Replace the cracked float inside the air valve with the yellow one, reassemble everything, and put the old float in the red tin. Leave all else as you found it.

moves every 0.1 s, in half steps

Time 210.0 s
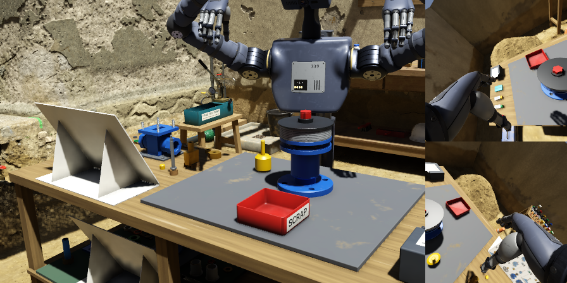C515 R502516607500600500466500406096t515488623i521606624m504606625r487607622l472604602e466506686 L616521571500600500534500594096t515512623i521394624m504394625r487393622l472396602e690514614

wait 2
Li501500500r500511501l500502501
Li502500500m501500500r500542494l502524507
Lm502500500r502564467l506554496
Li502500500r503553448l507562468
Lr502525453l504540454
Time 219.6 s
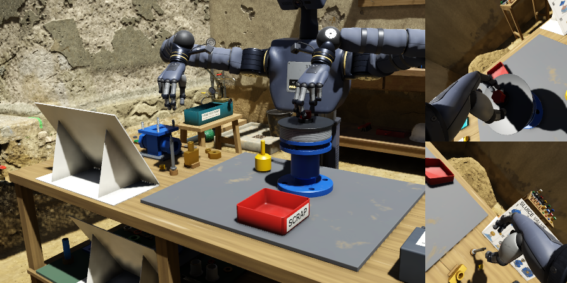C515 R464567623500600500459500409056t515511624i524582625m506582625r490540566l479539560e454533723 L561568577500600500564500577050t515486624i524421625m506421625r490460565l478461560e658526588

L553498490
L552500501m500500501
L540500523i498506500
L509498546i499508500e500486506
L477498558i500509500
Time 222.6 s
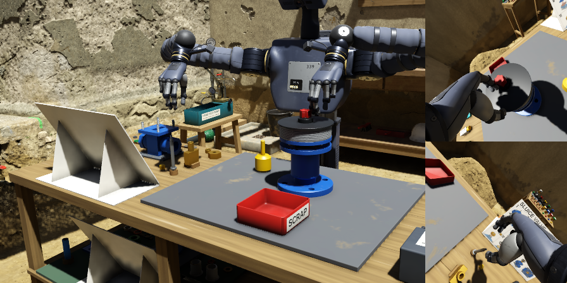C515 R465567623499600500460500409056t515511624i524582625m506582625r490540566l479539560e454533723 L571567583499600500563501578048t515486624i520426625m506420625r490460566l478461560e666527590

L430500538500502497500i503498500e432474481
R490506501 L432504507i502496500e439480485
R492506500 L450510477i502496500m502488503
R499502496 L490510453m501487504
R506498492 L526504442m501489502
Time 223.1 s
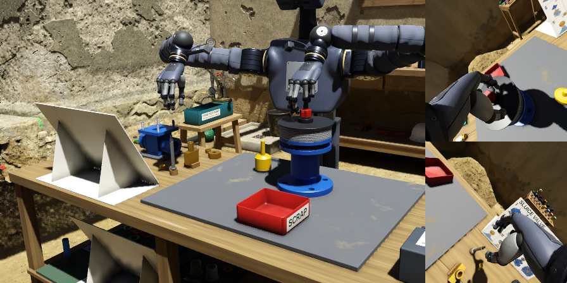C515 R463567624500600500459500409056t515511624i524582625m506582625r490540566l479539560e454533724 L558567583501600500564500577050t515486624i524422625m507420625r490460566l478461560e655524587

L552498453i500499500m500495501
R506498500 L561498475m499500500
L551498500i498503500m499504499
L534498526i498506500m499505499
R500498503 L504500547i499507500e503490503
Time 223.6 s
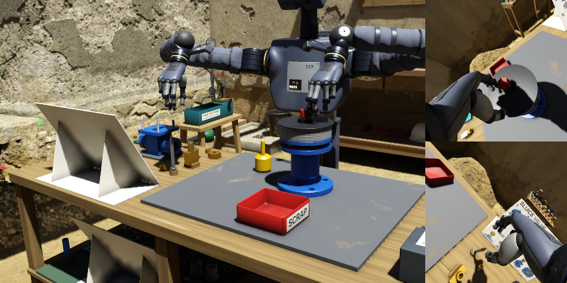C515 R464567623500600500459500409056t515511624i524582625m506582625r490540566l479539560e454533723 L571566578500600500563500577053t515486624i523417625m506419625r490460566l478461560e667528591

L476500557i500507500m500502500e473476494
L449500554i501504500
L431502537i502497501
R490504501 L433504509i503496500m502494501
R490506498 L450508477i502497500m502488503
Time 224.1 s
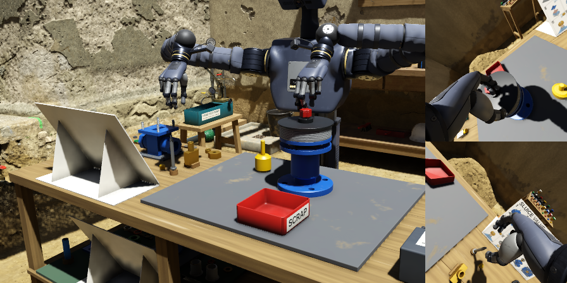C515 R464567624500600500459499409056t515511624i524582625m506582625r490540566l479539560e454533723 L561565588500600499563501578044t515486624i523424625m506431623r490460566l478461560e656523588

L489508451i501497500m501486503
R506500492 L522506440m501488502
L520502453m500494501
R506496500 L502504472m499500500
L489504488m499504500
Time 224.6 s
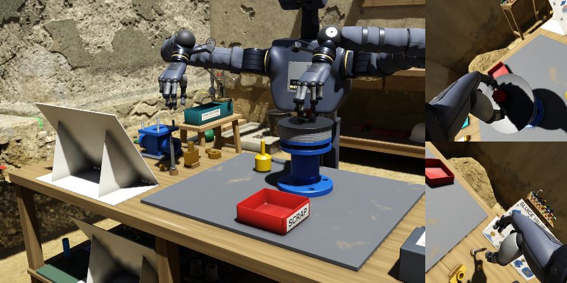C515 R465567623499600500459500409056t515511624i524582625m506582625r490540566l479539560e454533723 L561567576500600500564500577053t515486624i524421625m507415626r490460566l478461560e657526587

R494502503 L487502498m499505499
L494500500m500504499
hold
Lm500501500
hold
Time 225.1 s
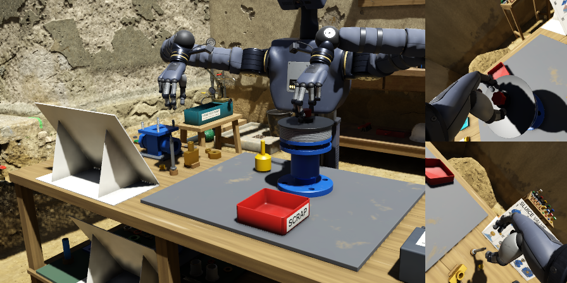C515 R464567623500600500459500409056t515511624i524582625m506582625r490540566l479539560e454533723 L560567576501600500564500577050t515486624i524421625m506420625r490460566l478461560e656526587

L499498501t500493500i500508500m500507500
Lt500488500i500512500m500512500
L501498501500480500500i500512500m500512500
L503498500500438500500t500490500i500505500m500507500e455470497
L500498500500404500500t500498500m500505500
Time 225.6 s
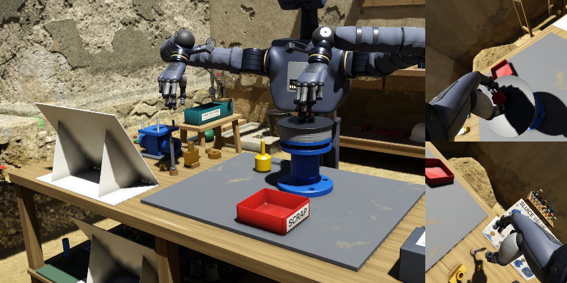C515 R464567623500600500459500409056t515511624i524582625m506582625r490540566l479539560e454533723 L560567576500600500546499589029t515475624i524431626m506432625r490460566l478461560e652523587

L497498500500392500500t501500500i500503500m500501500e404462497
L496500501499390499500t502494499i499506499m500503499r500499499l500500499e400450509
L499500501499390499500t503486496i499508498m500506497r500500497l501500497e398424530
L501500501499390499500t503483496i499508498m499508497e401410548
L501498501499392499500t502482495i499509498m499510497r500500497e403416560
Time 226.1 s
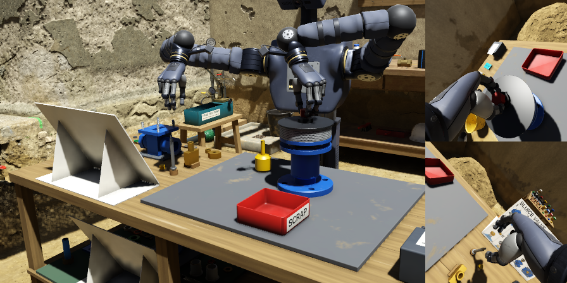C515 R464567623500600500459500409056t515511624i524582625m506582625r490540566l479539560e454533723 L560567576500600500448500586026t515474624i524434625m506433625r490460563l479461557e626506592

L500496500499412499500t501483496r500500497l501500498e423440552
L500496500500454500500l500500498
Lr500500497l500500498
Lt500486496i499508498m500508497r500500497l500500498
Lt500489497i499506498m500507497l500499498
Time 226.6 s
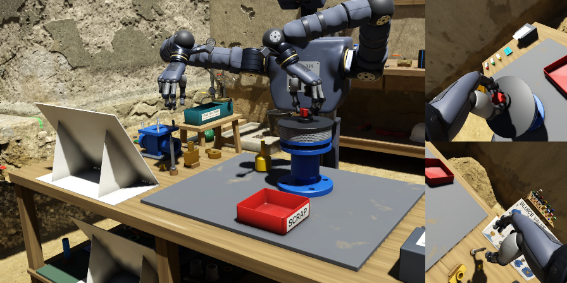C515 R464567623500600500459500409056t515511624i524582625m506582625r490540566l479539560e454533723 L560566576500600500419500558025t515474624i524435626m506434625r491460559l479461554e616499599

R512500495 L500494500t500488497m500506498r499499498l500499498
R535498482500496500500 L500480500l500499498
R561496469500492500500 L517470501500510500500i499505499
R584494459500490500500 L551476506500528500500r500499499l500499499e570476507
R596494454500490500500 L580490509500546500500e609480502
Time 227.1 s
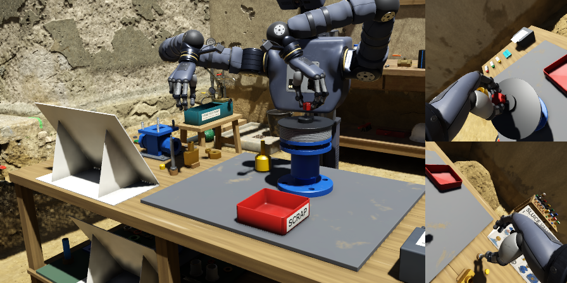C515 R476567617500600500464500407056t515511624i524582625m506582625r490540566l479539560e454531715 L564562576501600500425500566026t515475624i524435625m506434625r490459557l478459552e623496600

R600492453500490500500 L596508511500556500500t500487497m500507498r500499499l500499499e633496499
R599494452500490500500e520470423 L599528511500562500500t501485496i499507498m500508497r500498499e645518497
R596496452500488500500 L590546511500568500500t501483496i499508498e649540498
R595496453500488500500 L580558512501574499500t501483495m500509496e647562503
R595494453499488499500 L570572510501576499500e646598501
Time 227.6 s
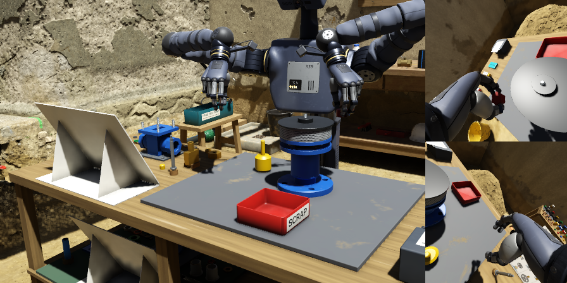C515 R503565604500600500474500404056t515511624i524582625m506582625r490540566l479539560e460523693 L589571579500600500477500597025t515474624i524435625m506434625r490457556l478458551e661503599

R596494454499488499500 L559582509500578500500e641634505
R598496453500488500500 L549590507500578500500e629642524
R596496452500488500500 L539594505500576500500e612636544
R593496454500488500500 L530596503500574500500e590614556
R593494454499488499500 L523598501500570500500e569584556
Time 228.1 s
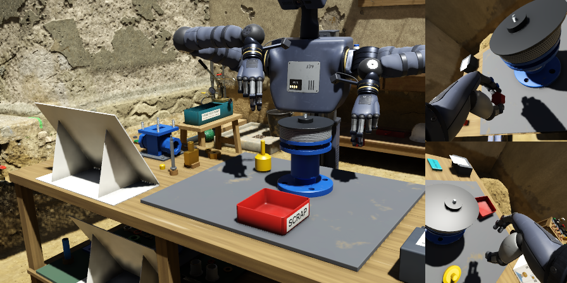C515 R529564591500600501485501401056t515511624i524582625m506582625r490540566l479539560e473519671 L601595581501600500547500588025t515474624i524435626m506434625r490457556l478458551e693538607

R593494454499488499500 L515600502500566500500e544560544
R593494454499488499500 L510596499500562500500e525534525
R595496453500490500500 L507586496501554501500e511518509
R586496458500492500500 L503566497500540503500e499508499
R568498468499492499500 L501544499499520501500e493504493
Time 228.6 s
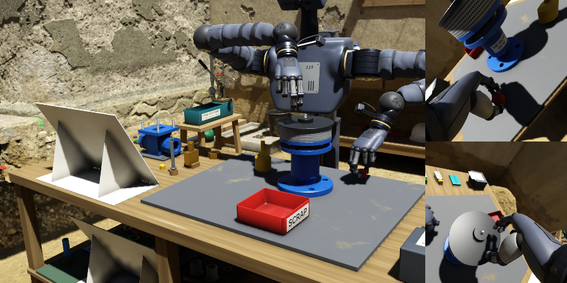C515 R555563579500600501495501400056t515511624i524582625m506582625r490540566l479539560e492517654 L604619581500600500585500552025t515474624i524435626m506434625r490457556l478458551e699547613

R542496481497492500500 L500524500500506500500e493502493
R515498492 L499510501t501488497i499505498m500506498e496502496
R501498499 Le499502499
hold
Li499505499
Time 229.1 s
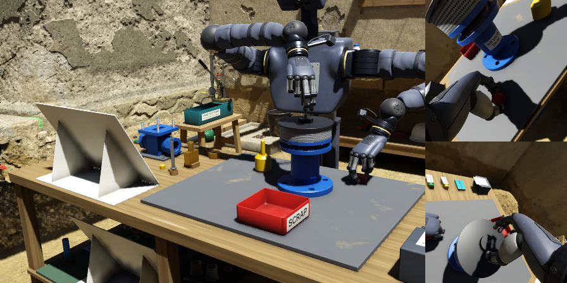C515 R560562576500600500498500400056t515511624i524582625m506582625r490540566l479539560e497518651 L604622581500600500587500549025t515474624i524435625m506434625r490457556l478458551e698547612

hold
hold
R499518501 Lt500493499i499503499m500504499
R499538501 Lt500499500i500501500m500501500
R499546501 Lt500501500i500499500m500499500
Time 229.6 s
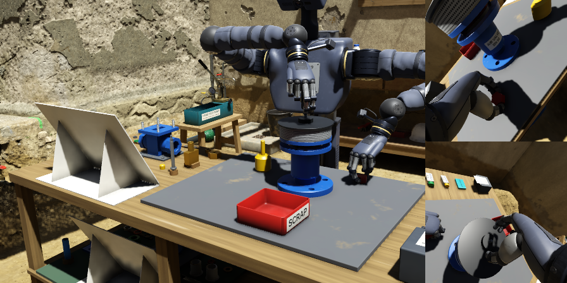C515 R560566576500600500498500400056t515511624i524582625m506582625r490540566l479539560e496519651 L604622581500600500587500550027t514475624i524434625m506433625r490457556l478458551e698547612

R499540501 Lt500502500i500497500m500497500
R499524501 Lt500503500i500496500m500496500
Lt500507500i500491500m500492500r500501502l500501501
Li500491500m500492500r500500504l500502504
Rt500505500i500496500m500496500 Lr500501504l501503504
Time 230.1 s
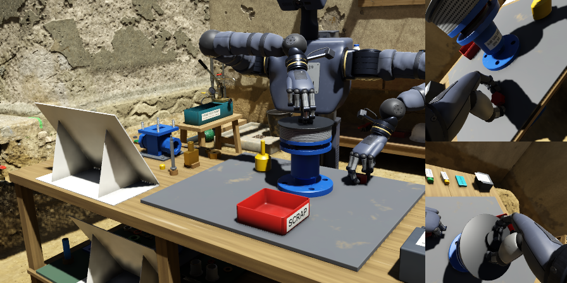C515 R560572576500600500498500400056t515511624i524582625m506582625r490540566l479539560e496522651 L604622581500600500587500550041t514482624i524426625m506425625r490458558l478459552e698547612

Rt500513500i500488500m500488500 Lt501502500r500502506l501501505
Lr500502505
Rt500501500i500499500m500499500 Lr500501505l500500503
Rt500506499i500499500m500499499r500500499l500500499 Lr500500502
Rt501517496i499494499m500494498r500500497l501500497 Lr500500502l500500502
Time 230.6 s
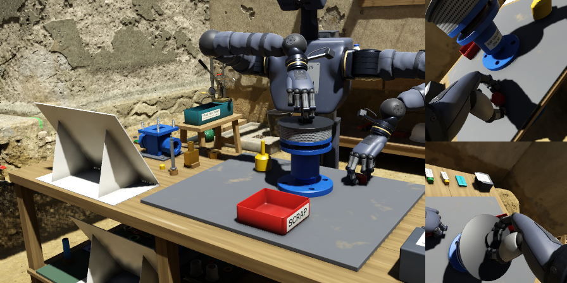C515 R560572576500600500498500400040t515520624i524575625m506575625r490540566l478539560e496522651 L604622581500600500587500550046t515484624i524423625m506423625r490460565l478461558e698547612

R500500500t502529492i499486497m500487496
Rt502525492m500487496r500500497
Rt502525493i499485497m499485496r500500497l501501497
Ri498486497
Rr500500497
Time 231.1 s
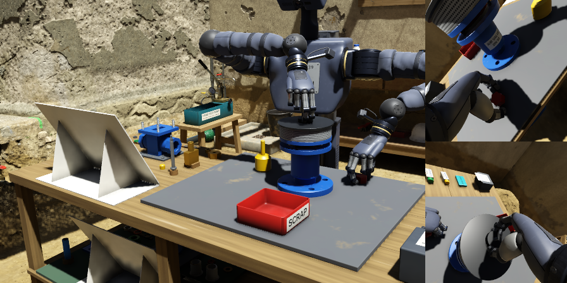C515 R560572576500600500498500400034t515523624i524572625m506573625r490540561l479540555e496522651 L604622581500600500587500550046t515484624i524423625m506423625r490460566l478461559e698547612

Rt503526492r500500497l500500498
hold
R500498500r500501497l500500498 L499496501
R500484500 L499480501
R500468500 L500466500
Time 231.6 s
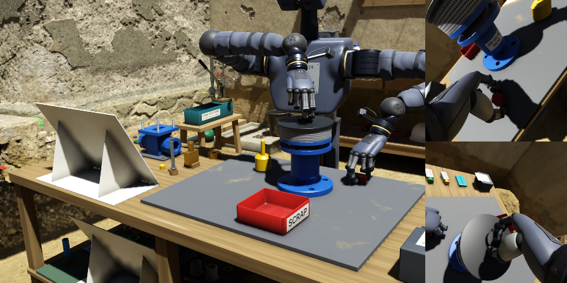C515 R560571576500600500498500400034t516523624i524572625m505572625r490541558l479540553e496521651 L604620581500600500587500550046t515484624i524423625m506423625r490460566l478461559e699547613

R500458500t502526492r500501499l500501499 L501474501
R496452504
R475450514500498500500
R452452524501494499500r499501499l500501499
R429474537500492500500
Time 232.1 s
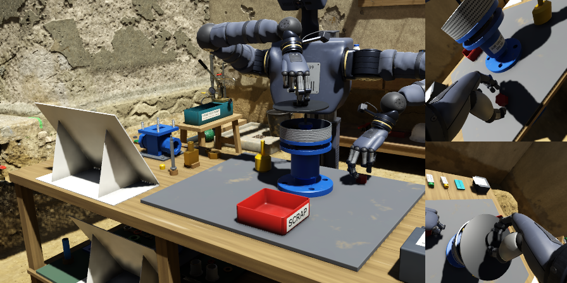C515 R555558579500600500500500400034t516523624i524572625m505572625r490542557l478541552e492517655 L604617581500600500587500550046t515484624i524423625m506423625r490460566l478461559e700547614

R412496546500490500500
R407510549500490500500
R408518547501488499500
R412526546501488499500
R415534543500488500500e437532570
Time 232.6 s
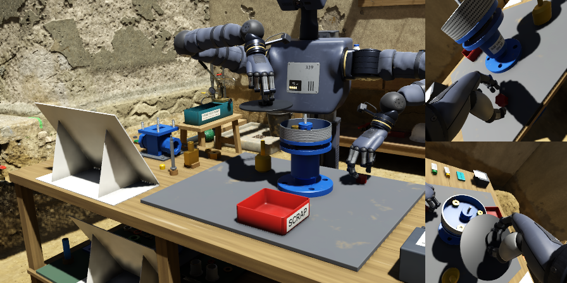C515 R531561591501600500511500401034t516523624i524572625m505572625r490542556l478542551e471523673 L604617581500600500587500550046t515484624i524423625m506423625r490460566l478461559e700547614

R420544542501488501500
R424554541501488501500
R431566537500486500500 L500500500
R437572532500486500500
R446582527500488500500t501526492r500501500
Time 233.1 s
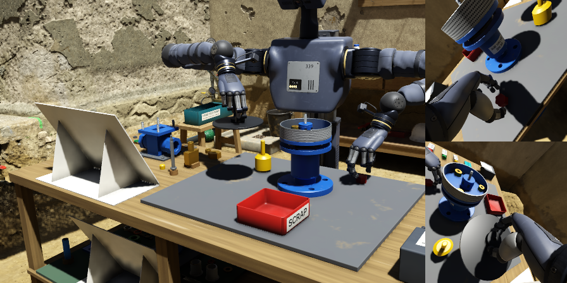C515 R511577602500600500523500403034t516523624i524572625m505572625r490542556l478542551e458535691 L604617581500600500587500550046t515484624i524423625m506423625r490460566l478461559e699546613

R458588522500488500500
R466594519501488501500
R472596514500490500500e493538522
R480598510500490500500e496536517
R487598506500490500500e498538507
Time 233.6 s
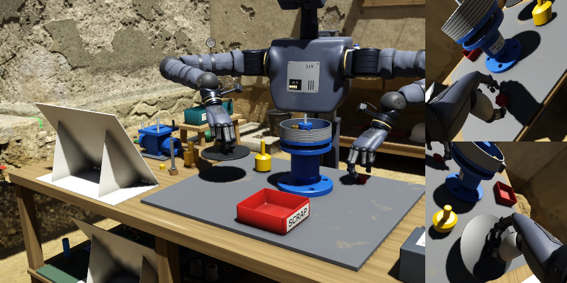C515 R502603607500600500533500406034t515523624i524572625m505572625r490543556l478542551e455547699 L604617581500600500587500550046t515484624i524423625m506423625r490460566l478461559e699546613

R494588505500492500500
R497572503500492500500
R499550501
R500530500
R501512501
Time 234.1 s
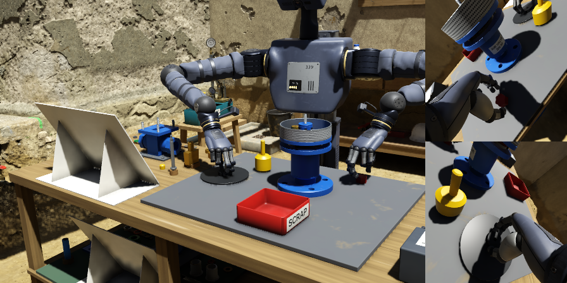C515 R500621607500600500538500408034t515523624i524572625m505572625r490543556l478542551e455555699 L604617581500600500587500550046t515484624i524423625m506423625r490460566l478461559e699547614

R501504501
hold
hold
Rt501520495i499490498m501489497
Rt500507499i500497500m500496499
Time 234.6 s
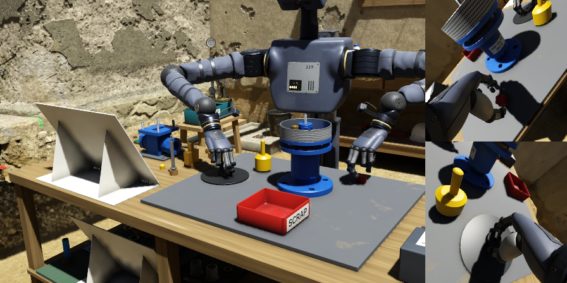C515 R501621607500600500538500408034t515523624i524572625m506573625r490543556l478542551e455555699 L604617581500600500587500550046t515484624i524423625m506423625r490460566l478461559e699547614

Rt500499500i500501500m500501500
Rt500498500i500502500m499502500
Rt500497500i500503500m500503500
Rt500496500i500504500m500504500
Rt500492500i500506500m500506500r500499502l500498504
Rt501492500i500504500m501504500r500498506l500499503
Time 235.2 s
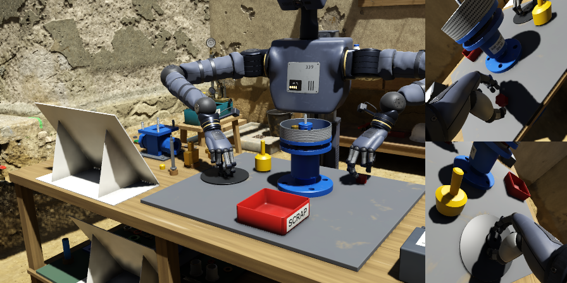C515 R501621607500600500538500408047t514517624i524578625m505579625r490542557l478541553e455555699 L604617581500600500587500550046t515484624i524423625m506423625r490460566l478461559e699547614

Rt501493500m501503500r500499504l501498506
Rt501495500m501502500l501500503
R500498500t500497500i500503500m501505500r500500502l500500503
R500480500t500499500i499504500m500505500l500500502
R501456499t500506500i500496500m500497500r500499505l501499503
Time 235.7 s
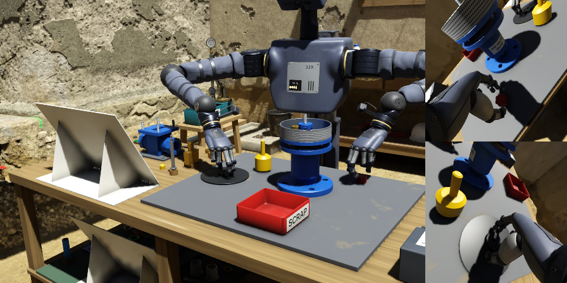C515 R501619607500600500538500408057t515511624i524582625m507584625r490541563l478540558e455554699 L604617581500600500587500550046t515484624i524423625m506423625r490460566l478461559e699547614

R503430497500504500500t500513500i500488500m500489500
R506414495500506500500t500513500
R513406488500508500500t500511500i500489500m500488500
R521404481500510500500t500508500i500496500m500496500e505454479
R531406472500510500500t500502500i500496500m500496500e510448467
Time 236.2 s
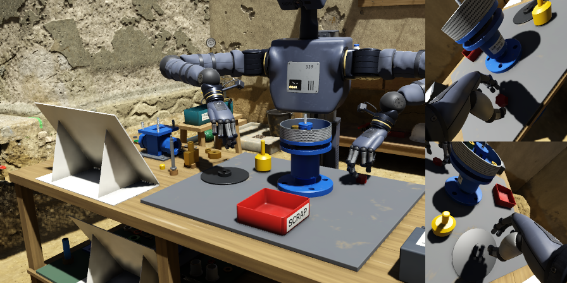C515 R504594604500600500532500405027t515526624i524567625m507569625r490540566l479539560e455545697 L604617581500600500587500550046t515484624i524423625m506423625r490460566l478461559e699547614

R542414465500510500500t500502500m500496500e517456453
R552424459500512500500t500502500m500498500e525460440
R558430454500512500500t501512497i499494498m499494498r500500498l500501498
R564442448500512500500t500503500i499498500m500498500r500499500l500501500
R568450441500514500500t501512497i499494499m500494499r500500498l500500498
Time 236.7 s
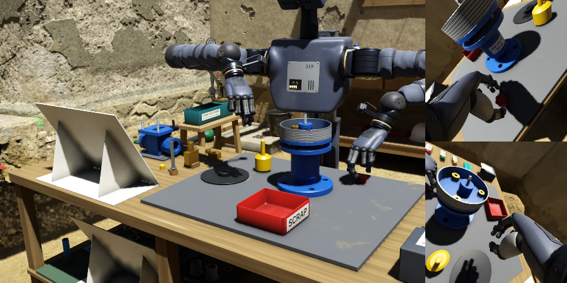C515 R520576592500600500521500402015t516533623i523562625m506564624r490540565l479540559e463534681 L604617581500600500587500550046t515484624i524423625m506423625r490460566l478461559e699546613

R573460437500514500500t499495501i500503501m500501501r500500501l500499501
R576468438500512500500t499495501m500502501
R576476438500512500500
R577480436499512501500
R577484436499512501500
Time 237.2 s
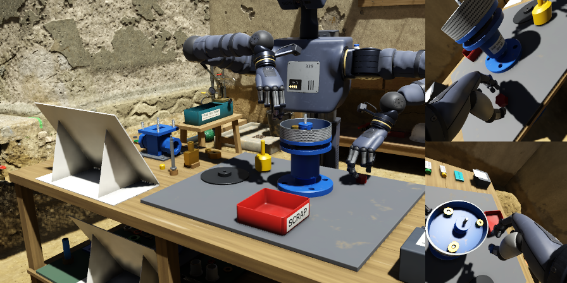C515 R540568574500600501509501400021t515529624i523565625m506565625r490540566l479539559e481526659 L604617581500600500587500550046t515484624i524423625m506423625r490460566l478461559e699546613

R577490436499512499500
R577494436499510499500
R574500439499510501500
R556512455499510501500
R534522472497508500500
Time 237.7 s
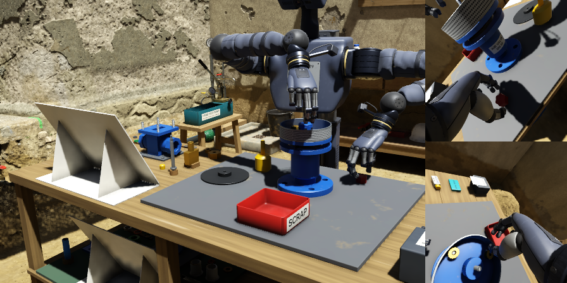C515 R559569559500600501499501400021t515529624i523565625m506565625r490540566l479539559e504525645 L604617581500600500587500550046t515484624i524423625m506423625r490460566l478461559e699546613

R513516488
R501506499
R499500501500500500500
hold
hold
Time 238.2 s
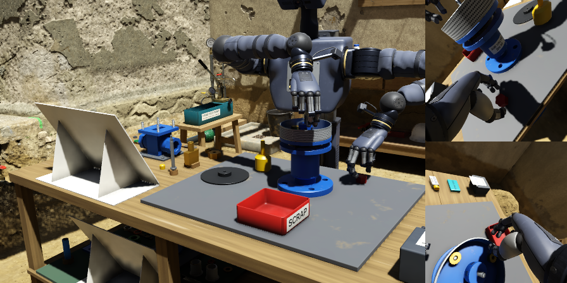C515 R560570558500600500498500400021t515529624i523565625m506565625r490540566l479539559e507526643 L604617581500600500587500550046t515484624i524423625m506423625r490460566l478461559e699546613

hold
R499522501
R497544503
R499552501
R501544501
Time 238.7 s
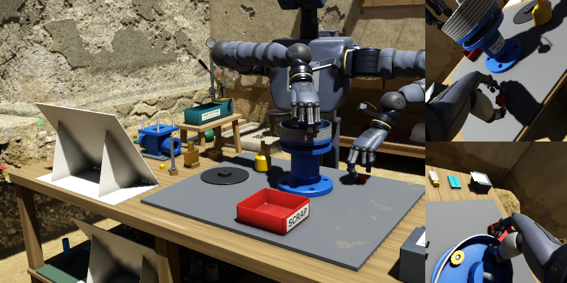C515 R560579558500600500498500400021t515529624i523565625m506565625r490540566l479539559e506530643 L604617581500600500587500550046t515484624i524423625m506423625r490460566l478461559e699546614

R501526501
R500508503
hold
Rt500504500i500497500m500496500
Rt500505500i500496500m500495500
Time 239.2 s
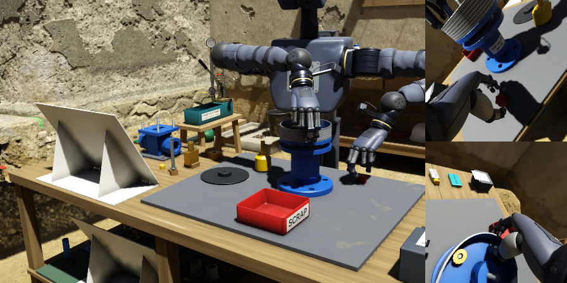C515 R560581559500600500498500400019t515530624i523564625m506564625r490540566l479539559e505531643 L604617581500600500587500550046t515484624i524423625m506423625r490460566l478461559e699546614

Rt500505500m500495500
Rt500504500i500496500m500495500
Rt500504500i500496500m500495500
R500500500t500504500i500496500m500495500
Rt500504500i500496500m500494500
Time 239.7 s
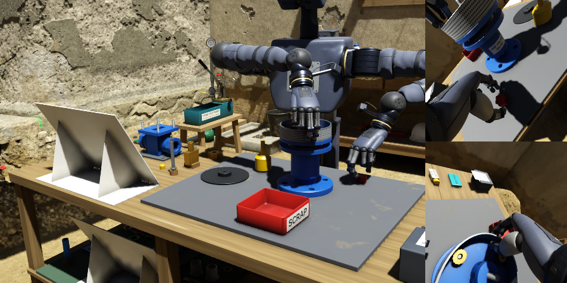C515 R560581558500600500498500400005t515537624i523558625m506556626r490540566l479539559e505531643 L604617581500600500587500550046t515484624i524423625m506423625r490460566l478461559e699546613

Rt500504500i500496500m500494500
Rt500504500i500495500
Rt500499500i500495500m500499499
Rt501509497i499496499m499494497
Rt504529486i497488494m498484491r500500498l500501498
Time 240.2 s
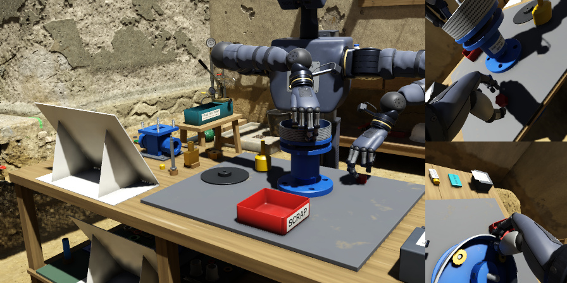C515 R560581558500600500498500400000t515539624i523553626m506553626r490540566l479539559e505531643 L604617581500600500587500550046t515484624i524423625m506423625r490460566l478461559e699546613

Rt507545471i495480488m497477485r500500497l501500497
Rt509548465i495477486m497475482l501501497
Rt508547466m496475483r500500497l501501497
Rr500500497
Rt508546467l500500498
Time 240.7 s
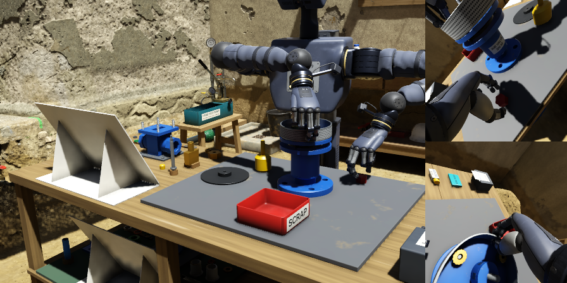C515 R560581558500600500498500400000t515541623i523552625m506552625r490540561l479540555e505531643 L604617581500600500587500550046t515484624i524423625m506423625r490460566l478461559e699546613

Rr500500497l500500498
hold
Rr500501497l500501498
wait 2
Rr500501498l500501498
R500498503
hold
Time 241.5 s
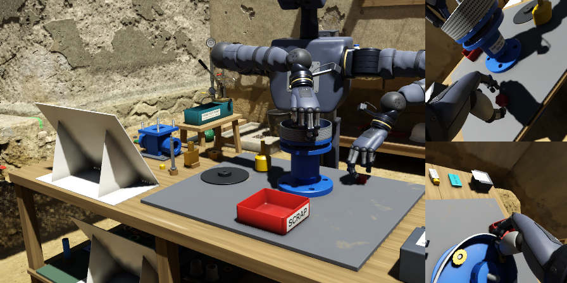C515 R560581558500600500498500400000t515541623i523552625m506552625r490541556l478542551e505531643 L604617581500600500587500550046t515484624i524423625m506423625r490460566l478461559e699546613

Rr499502499
R500498500
R500484500
R501458501
R494432505500504500500
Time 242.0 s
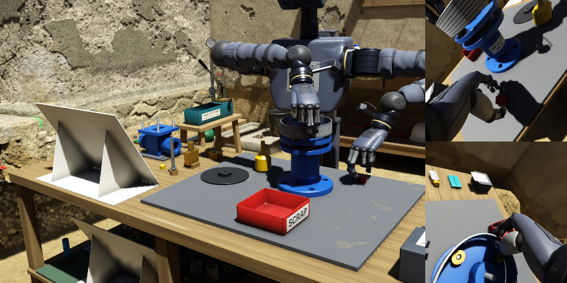C515 R560577558500600500498500400000t515541623i523552625m506552625r489543556l478542551e505530643 L604617581500600500587500550046t515484624i524423625m506423625r490460566l478461559e699546613

R481416512500510500500
R459422523501516499500
R433442536501520499500
R413464543500522500500
R404484548501522501500
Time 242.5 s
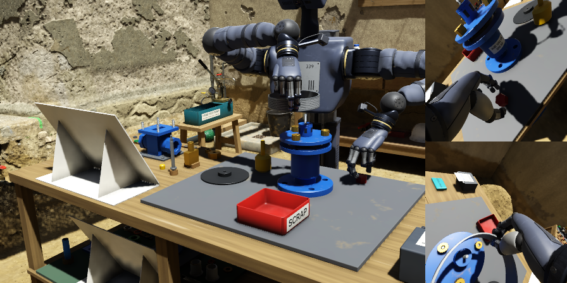C515 R546560566500600499483499401000t515541623i523553625m506552625r489543556l478542551e496520651 L604617581500600500587500550046t515484624i524423625m506423625r490460566l478461559e699546614

R404500551503524500500 L499484501500502500500t500495500i500505500m500505500
R405508550503526500500 L499460501500506500500
R405514550501526501500 L494432500500508500500t500495500i500505500m500505500
R405520550500526500500 L489412502500510500500t500496500
R408528550501528499500 L477402504500512500500t501487498i499506499m500506498r500500498l501500499
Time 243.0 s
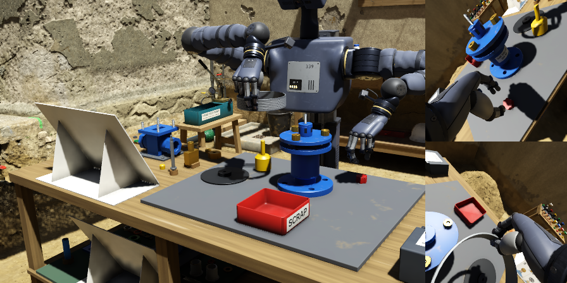C515 R520563579500600499460500408000t515541623i523553625m506552625r489543556l478542551e478519665 L603604581500600500589500545035t515478624i524428625m506428625r490460566l478461559e700545615

R411538547503528500500 L467402505500512500500t500496499i500503499m500503499r499500500l501500500
R415548543501528501500 L456408507500514500500t500502500i500499500m500499500
R421558541501528501500 L444418510500514500500m500497501r500500501
R429570537501526499500 L431428510500514500500
R436580533501526499500 L420438513500514500500
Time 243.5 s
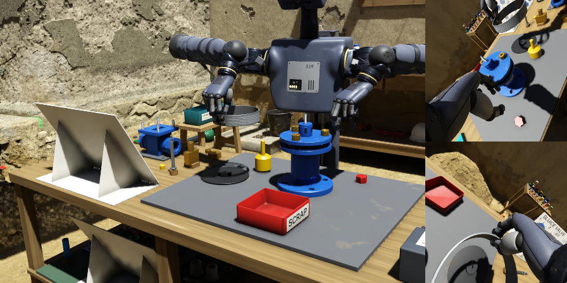C515 R498577591500600500437500422000t515541623i523553625m506552625r489543556l478542551e466526678 L589580584500600500594500533033t515477624i524429625m506429625r490460566l479461559e691536605

R447588528501526501500 L410452513500514500500
R458594522501524501500 L406466515500514500500
R468600515500524500500 L404478516500512500500
R478604512500522500500 L401484516501512501500
R487598509500520500500 L416498514501510501500e421472472
